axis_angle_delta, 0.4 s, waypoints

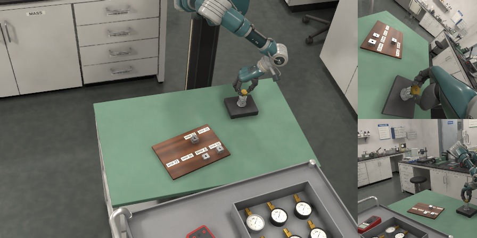R 470 -2 911, -1 0 -100, -23 -97 1, 18, tips 8 31 123, 25 62 124, 7 66 124, -10 43 56, -22 42 51. Base. Camera 1762 -693 2351, -63 20 -75, 25 97 5

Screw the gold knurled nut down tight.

position: -0.1 0.1 0.0; rotation: 0.01 -0.06 -1.00 9.0; gripper: 0.2; thumb: 1.5 2.9 -1.2; index: -0.4 -1.4 -0.6; middle: -0.1 -1.6 -0.7; ring: 0.0 0.0 -0.1; little: 0.0 0.0 0.0
base: 0.0 0.0 0.0
